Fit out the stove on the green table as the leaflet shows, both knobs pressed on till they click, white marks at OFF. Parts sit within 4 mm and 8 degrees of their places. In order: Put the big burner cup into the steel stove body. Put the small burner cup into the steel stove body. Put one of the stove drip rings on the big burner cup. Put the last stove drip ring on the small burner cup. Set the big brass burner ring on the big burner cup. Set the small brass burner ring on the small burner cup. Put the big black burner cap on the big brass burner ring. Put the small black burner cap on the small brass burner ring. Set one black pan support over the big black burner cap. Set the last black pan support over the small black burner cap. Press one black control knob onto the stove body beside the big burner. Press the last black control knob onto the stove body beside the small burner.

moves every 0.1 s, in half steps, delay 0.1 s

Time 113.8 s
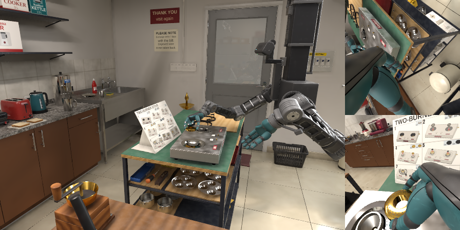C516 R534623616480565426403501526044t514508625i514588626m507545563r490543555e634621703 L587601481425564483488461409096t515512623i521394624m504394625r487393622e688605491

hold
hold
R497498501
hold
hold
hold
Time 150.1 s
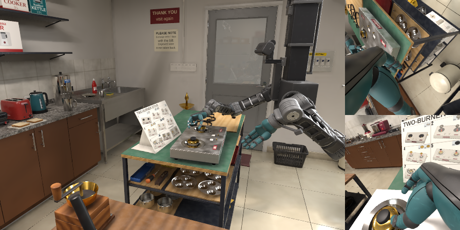C516 R539617609480563425404500526032t515514624i515579625m506544573r490540565e630614705 L587601481425564483488462408096t515512623i521394624m504394625r487393622e688605491

R501488518
R500494504
hold
hold
R500512489t500506500i500494500
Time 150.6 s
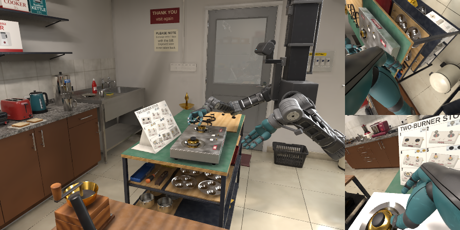C516 R539615613480563425403500526032t515514624i515579625m506544574r490540565e630613709 L587601481425564483488462408096t515512623i521394624m504394625r487393622e688605491

R499524478t500512500i500488500
R501532468t500512500i500488500
R502532466t500510500i500488500
R500534465t500509500i500495500
R499534467t500502500i500495500
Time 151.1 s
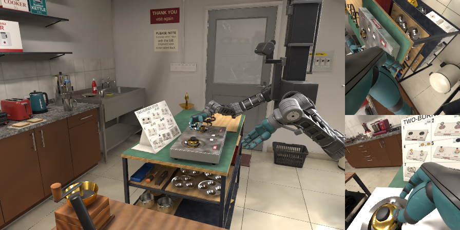C516 R539622605480563425403500526010t515528624i515564625m506543574r490540565e630616703 L587601481425564483488462409096t515512623i521394624m504394625r487393622e688605491

R499532467t500503500i500497500
R499528471t500499500i500499500
R498520480t500505499i501494499m500500499
R497512488t500503500i500499500m499500500e498498490
R498506490t500505499i501494499m500500499e496494494
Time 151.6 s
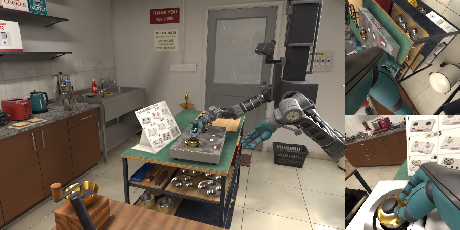C516 R538629599480563425403500526005t515532624i516560625m506544574r490540565e630618697 L587601481425564483488461409096t515512623i521394624m504394625r487393622e688605491

R497502492t500500501i500502501m500500501
R499502493
R499500493
R499500493
R498498495t500495500i499505500
